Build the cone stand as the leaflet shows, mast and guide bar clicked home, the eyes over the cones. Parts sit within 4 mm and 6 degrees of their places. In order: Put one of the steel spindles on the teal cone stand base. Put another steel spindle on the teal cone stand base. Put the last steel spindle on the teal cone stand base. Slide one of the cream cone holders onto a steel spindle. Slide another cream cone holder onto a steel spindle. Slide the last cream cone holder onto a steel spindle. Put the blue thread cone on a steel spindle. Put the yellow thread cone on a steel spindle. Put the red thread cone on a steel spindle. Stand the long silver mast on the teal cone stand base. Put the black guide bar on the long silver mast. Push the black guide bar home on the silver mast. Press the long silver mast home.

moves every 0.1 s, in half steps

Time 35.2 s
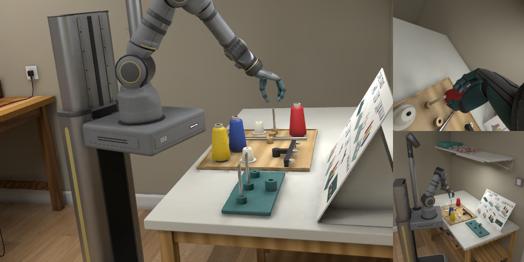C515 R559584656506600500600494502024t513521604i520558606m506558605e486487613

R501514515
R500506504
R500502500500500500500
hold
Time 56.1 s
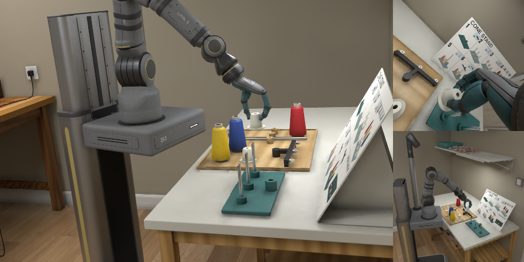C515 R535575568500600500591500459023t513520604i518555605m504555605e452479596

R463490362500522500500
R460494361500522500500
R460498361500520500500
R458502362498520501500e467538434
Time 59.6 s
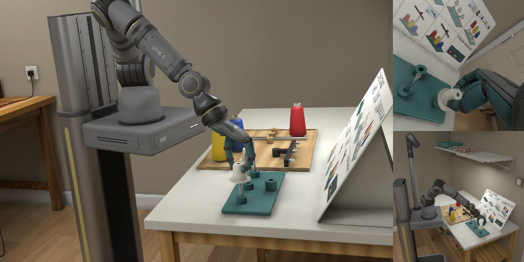C515 R518591514499600497580499439022t513520604i518555605m503555605e447497567

R500558500
R500548500
R500534500
R500524500
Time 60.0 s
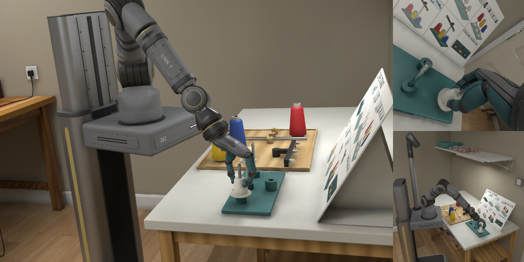C515 R518600515499600497580499439022t513520604i518555605m503555605e455498566

R499512498498502501500
R499506498
hold
R502500499500500500500
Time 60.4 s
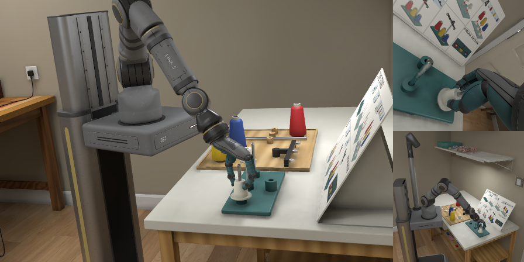C515 R518601514498600496579499439022t513520604i518555605m503555605e460497568

hold
hold
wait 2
Rt501510498i500494499m500496499
Rt500500499i500499500m500499500
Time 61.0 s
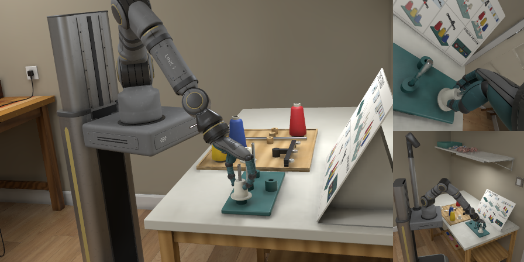C515 R518601514498600496579499439023t513520604i518556605m503556606e459497567

R500498500t500499500i500501500m500501500
R500496500t500499500i500502500m500502500
R500488500t500499500m500503500
R500478500t500498500i500503500m500503500e456502493
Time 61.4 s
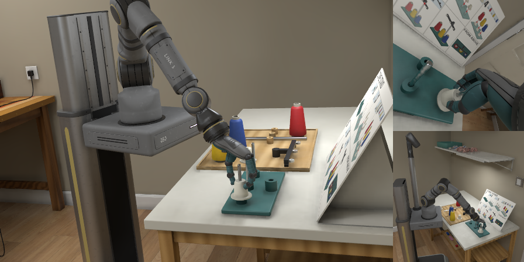C515 R518600515498600496579499439028t512518604i518558605m503558606e458497568

R499454498t500493500i500508500m500509500e428504491
R499432498t500490500i500512500m500512499
R500424500t500492500
R505434506
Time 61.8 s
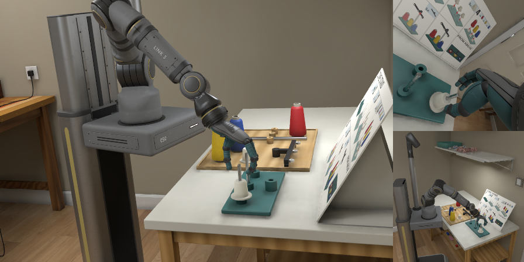C515 R518592514498600496579499439046t512510604i518568605m503568605e447497567

R518450522
R534460541
R553466570500496500500
R564470593500494500500
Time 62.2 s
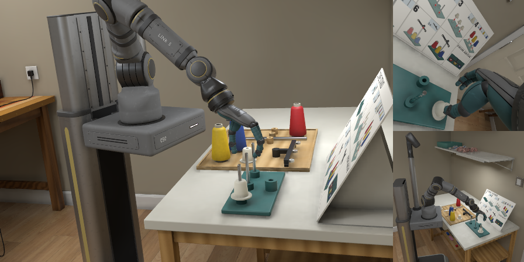C515 R523584520498600496579499439050t512508604i518570605m503570605e447492572

R568474609502490499500e544460552
R566478619502488499500e540466554
R561484624502484499500
R559486627502482499500
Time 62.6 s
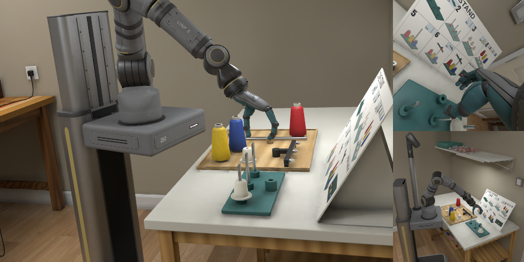C515 R535580542499600497584499446050t512508604i518570605m503570605e455486581

R551490629502480499500
R545494632502480499500
R539496633502480499500
R535498634503480501500
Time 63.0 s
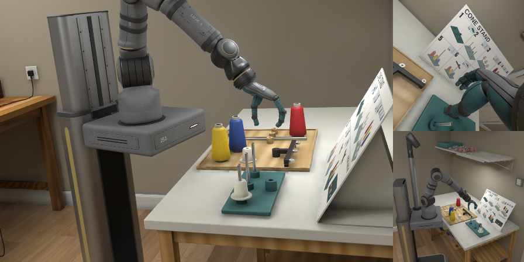C515 R543578564500600497590499456050t512508604i518570605m503570605e460482592

R529502635503478501500e516488546
R524506638503478501500e514490542
R516508637502478499500e513492540
R510510638502478499500
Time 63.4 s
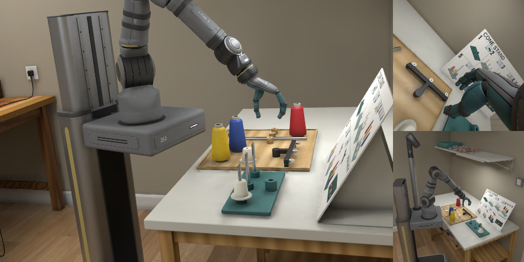C515 R546579588500600498594499467050t512508604i518570605m503570605e463480600

R504512639502478499500
R499514639502478499500
R494516637502478499500
R487520636503478501500
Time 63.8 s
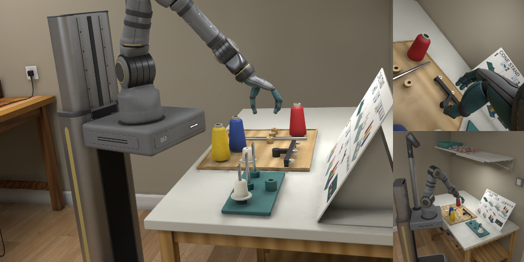C515 R547581608500600498598499478050t512508604i518570605m503570605e465479605

R482522634503478501500
R475524635503480501500
R470528633502480499500
R466530630502482499500
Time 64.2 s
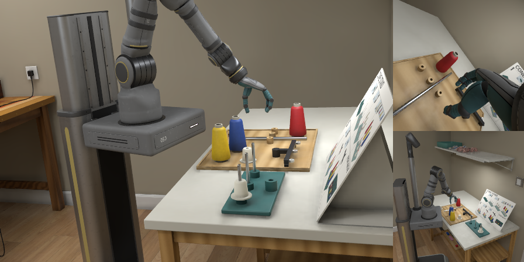C515 R542586634500600499600500491050t512508604i518570605m503570605e471481605

R460532627502482499500
R455534625503484501500
R450536621503486501500
R448540615501488502500
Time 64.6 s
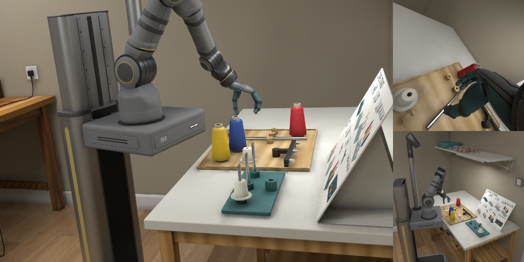C515 R535592655500600500600500500050t512508604i518570605m503570605e482486605

R450540598
R454538579500496500500
R466530553
R478524531
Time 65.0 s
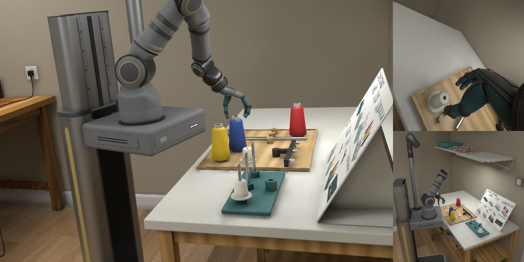C515 R528598667500600499600500503050t512508604i518570605m503570605e493493612

R489514514
hold
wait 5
R500498496
hold
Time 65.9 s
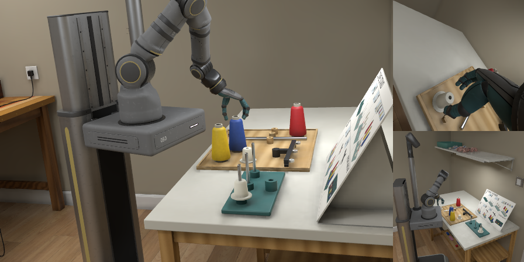C515 R527600670500600500600500503050t512508604i518570605m503570605e495495613

hold
hold
R499506498t500504500i500497500m501498500
R499514498t500506500i500495500m501495500
R499528498
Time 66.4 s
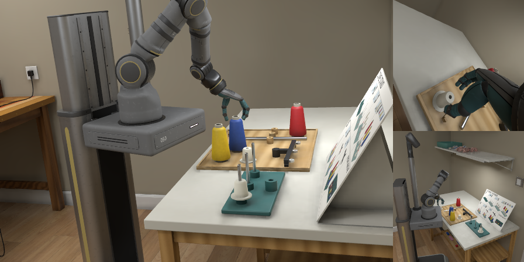C515 R527600669500600500600500503045t512510604i518568605m504569605e496495613

R501536497502500499500t500505500i500495500m500495500
R499534498t500504500i500495500m500496500
R499526498t500504500i500495500m500496500
R499514498t500504500i500495500m500496500
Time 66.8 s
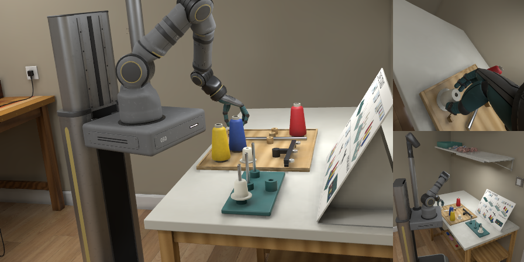C515 R527606669500600500600500503034t513515604i518562605m504563605e500499615

Rt500504500i500495500m500496500
Rt500504500i500495500m500496500
Rt500504500i500495500m500496500
Rt500499500i499500500m500496500
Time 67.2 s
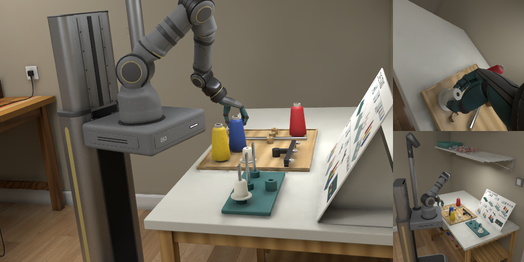C515 R527607669500600500600500503027t512519605i518557606m504559605e501500615

Ri500501500m500496501
Rm500498501
Rt501509499i500494499m500500499
R501494497t501516496i500490497m500498498
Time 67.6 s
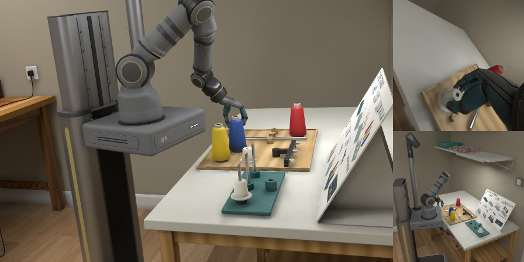C515 R527607669500600500600500503027t513518605i518557605m504556606e501500615

R502486495t501511498i500493499m500499499
R510472484t501511498i499492498m500497499e482480478
R525460465t501512498i499491498
R541452439500502500500t501513497i499490497m500496498
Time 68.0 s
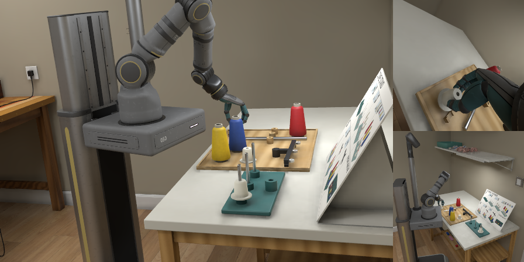C515 R528603667500600500600500503024t512520604i518557606m504557605e498497612

R556444414500506500500
R560442396500510500500m500496499
R561442385500514500500
R558444378500516500500t502514496
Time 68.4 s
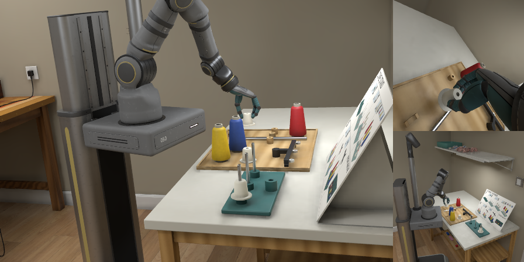C515 R537595654500600500600500499023t512520605i518556605m504557605e486488604

R553448373500518500500t502516496i499489497
R546450368500520500500t502518495i499488496m500495498
R538454365500522500500i499487496
R531456364500524500500t502518495
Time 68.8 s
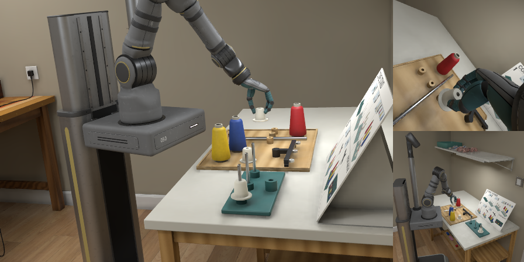C515 R546586630500600501599500487023t512520604i517556605m503556605e474482603

R525460361500524500500i500487496
R518462360500526500500
R509466357499526498500
R501470357498526501500
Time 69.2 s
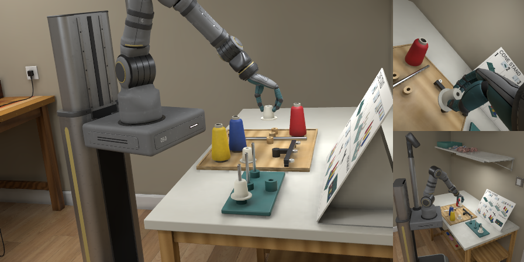C515 R550580607500600501596500473023t512521604i518556605m503556605e466480603

R493474356498526501500
R486476355498526501500
R475480356498526501500e477502471
R467484358500524500500
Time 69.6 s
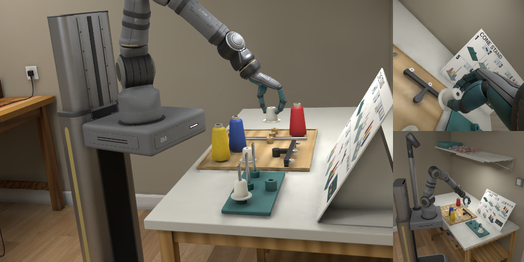C515 R548576583500600500591500458023t512521604i518556605m503556605e463479600

R459488359500524500500
R452492363500522500500
R444496365498522501500
R437502368498520501500
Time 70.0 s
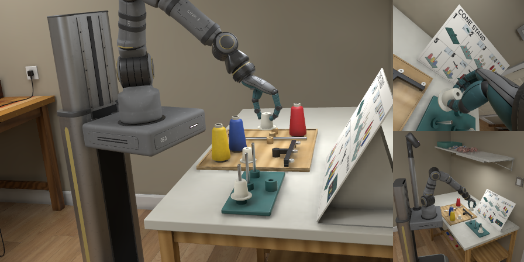C515 R540574560500600501585500447023t512521604i518556605m503556605e458480594

R431508374498518501500
R431514387500514500500e460518451
R435518405e457520450
R447520428e463520458
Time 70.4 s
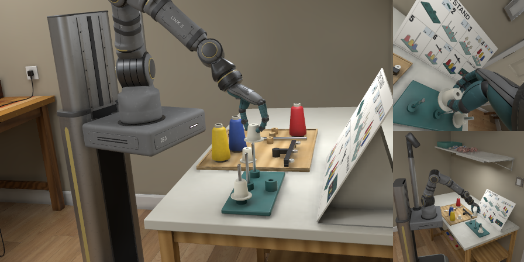C515 R530576543500600500580500440023t512521604i518556605m503556605e452483586

R463518452e478514473
R478514473e490508485
Re497504495
hold
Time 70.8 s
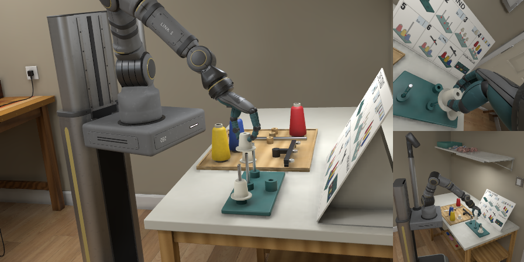C515 R524579534500600500579500439023t512521604i518556605m503556605e449485582

R500502500
hold
hold
hold
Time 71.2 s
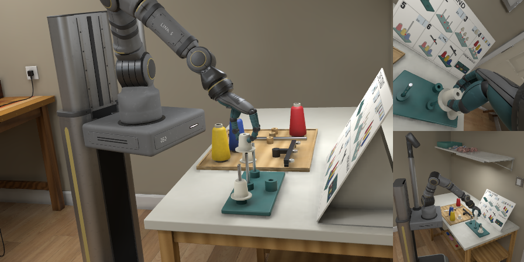C515 R524579534500600500579500439023t512521604i518556605m503556605e449485582

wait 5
R502502499501500497500
R503506501
R503514501503500496500
R502518499501500497500
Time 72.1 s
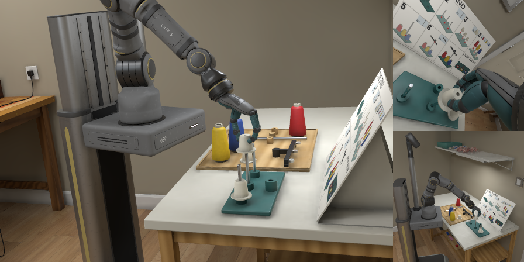C515 R524580535501600501579500439023t512521604i518556605m503556605e449485582

R501522497
R502526499
R500540500
R501554502
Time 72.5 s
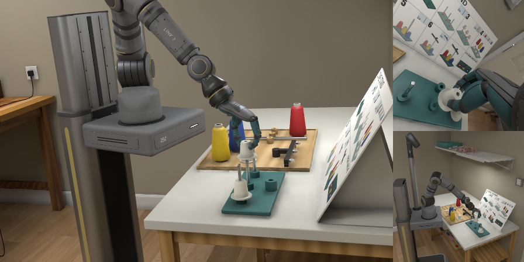C515 R524585535502600501579499439023t512521604i518556605m503556605e453486581

R500566500
R502566499e596512513
R499558498
R498548496
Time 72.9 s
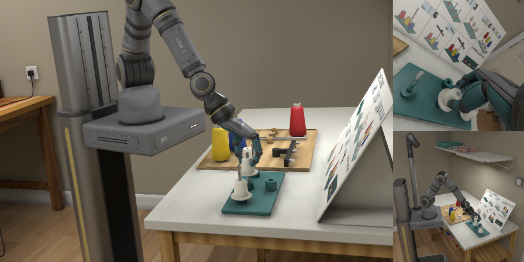C515 R525596535502600501580499439023t512521604i518556605m503556605e468488582

R498536496
R498526496
R499516498
hold
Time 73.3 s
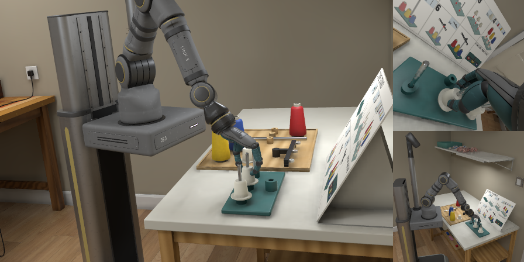C515 R524601534502600501579499439023t512521604i518556605m503556605e473490582

hold
hold
Rt502514496i499490497m501496498
R500498500t501505499i500497499m500499499
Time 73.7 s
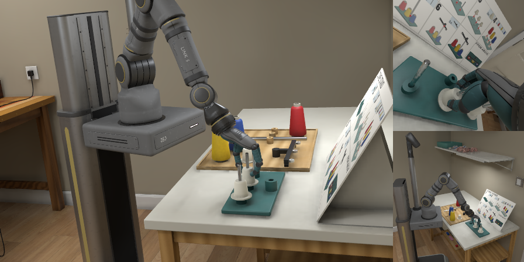C515 R524601534502600501579499439023t512520604i518556605m504556605e473490581

R500496500t500499500i500501500m500501500
R500494500t500499500i500501500m500501500
R500488500t500498500i500502500m500502500
R500478500t500498500i500502500m500503500
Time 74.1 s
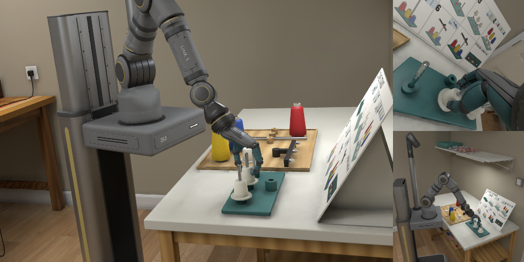C515 R524600534502600501579499439027t512518604i518558605m503558605e472490582

R500456500t500495500i500507500m500506500
R501436502502500499500t500490500i500511500m500511501
R501426502t501491500i500511500
R500426504500502500500
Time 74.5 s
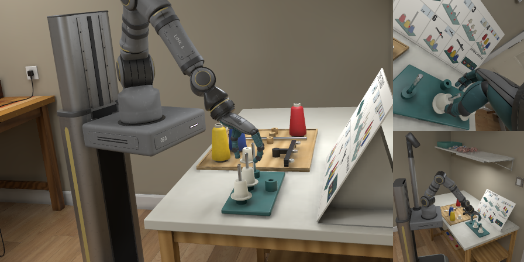C515 R525591535502600502579500439046t512510605i518569606m503568605e463486582

R503428523497506499500m500503500
R506434553498512501500
R510452587501522502500
R509466605501534502500
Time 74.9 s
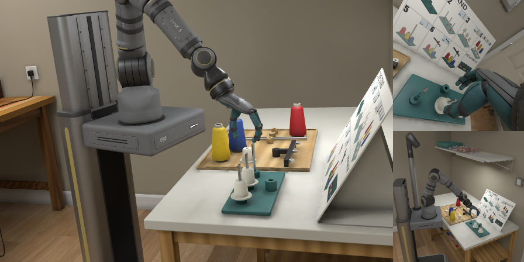C515 R525581544501600501574500433050t513508604i518571605m503570605e455481590

R512482610500542500500
R513492607500546500500
R511506604500548500500
R511520604500548500500
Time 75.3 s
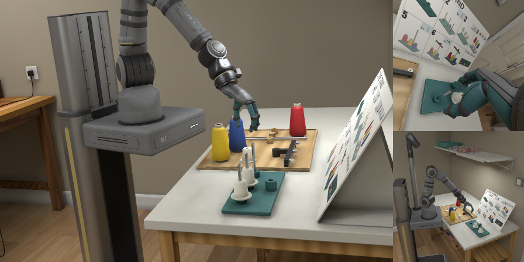C515 R527580563501600500554500416050t513508604i518571605m503570605e459478606

R509532605500548500500
R510544606500546500500
R511558604501544502500
R510568598501538502500e589540436
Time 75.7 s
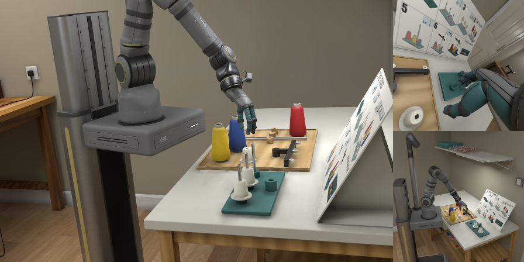C515 R529587581501600500530500405050t513508604i518571605m503570605e466479603

R508570583501528502500
R505564564500518500500
R503552541
R502538521
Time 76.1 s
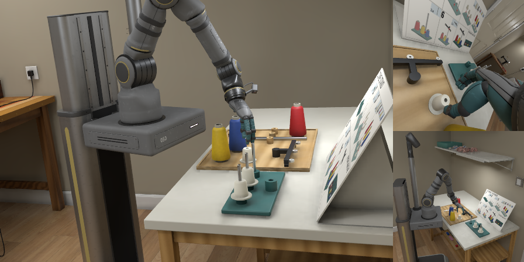C515 R530598591500600500520500402050t513508604i518571605m503570605e480487595

R500522509
hold
hold
hold
R502506499t500503500i499497500m500497500
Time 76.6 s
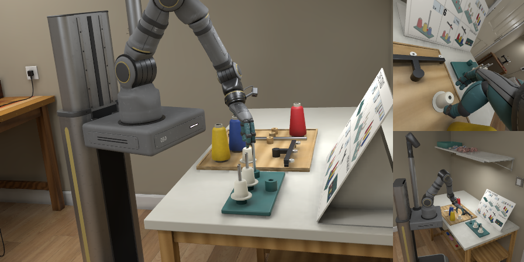C515 R530600592500600500520500402050t513508604i518571605m503570605e483489594

R502516499t500506500i499495500m500495500
R502530499m500495500
R500540500t500505500i500495500m500495500
R500538500t500504500i500495500m500495500
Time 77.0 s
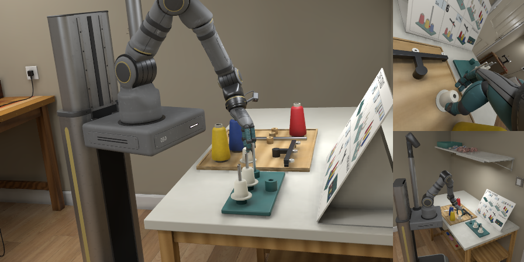C515 R530605592500600500520500402038t513514605i517565605m503565605e486491593

R500528500t500504500i500495500m500495500
R499516498t500504500i500495500m500495500
Rt500504500i500494500m500495500
Rt500504500i500494500m500495500
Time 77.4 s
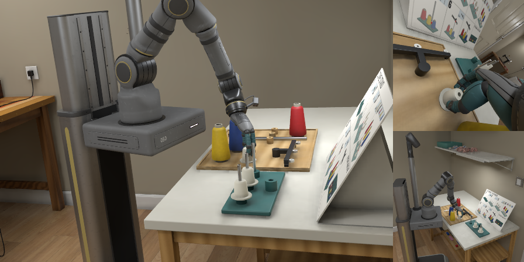C515 R530608592500600500520500402028t513518605i517559606m503559605e489494592

Rt500504500i500494500m500495500
Rt499500500m500499500
Rt500507499i500496499m500498499
Rt501515496i500492497m500496498
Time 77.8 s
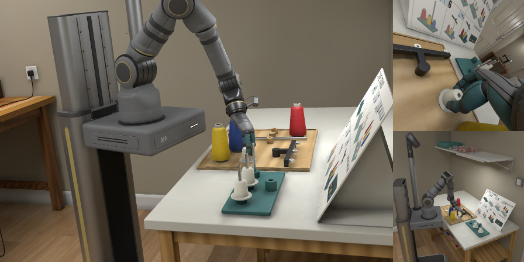C515 R530608592500600500520500402025t513519605i518556605m503557605e489494592

Rt502521494i500489496m500494497
R499494498
R499484498t502519495i499488497m500492498
R500464491
R501442479500498500500
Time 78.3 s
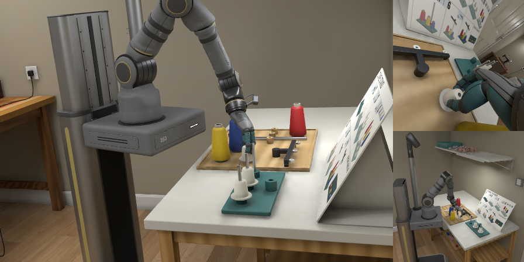C515 R530605592500600500520500402023t513520604i518555605m503557605e487492593

R500420464500492500500i499488496
R500404446500482500500
R500398433500472500500
R500402420500464500500
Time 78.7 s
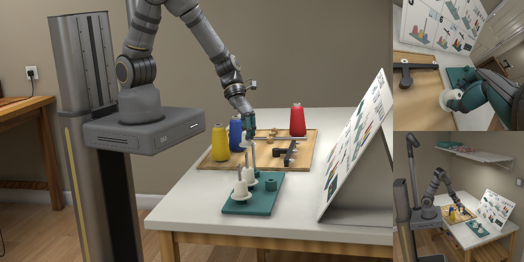C515 R530591585500600500528500404023t513520604i517555605m503556606e473482599

R499412413500460500500
R500426411500456500500
R500442411498456501500
R502460410498456501500
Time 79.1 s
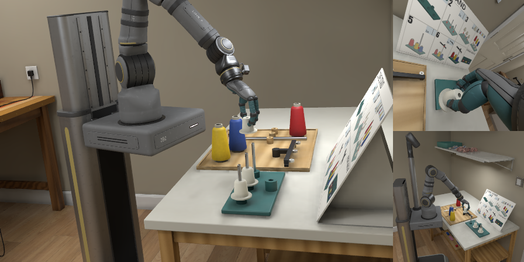C515 R530578570500600501550500413023t513520604i517555605m503556606e460478609

R501480412498462501500t500520494m501493497
R500502420499468498500
R500518437499478498500
R500524460
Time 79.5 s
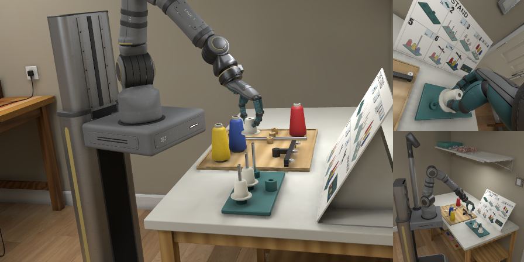C515 R531577557500600500566500425023t512520604i517555605m503556605e460478604

R499520480
hold
R501504497
hold
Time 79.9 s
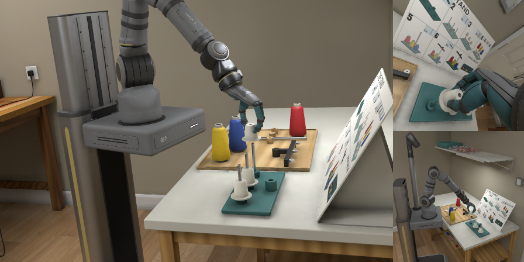C515 R530579555501600500567500426023t512520604i517555605m503556605e461479601

hold
hold
R503504501498500501500
R503508501496500502500
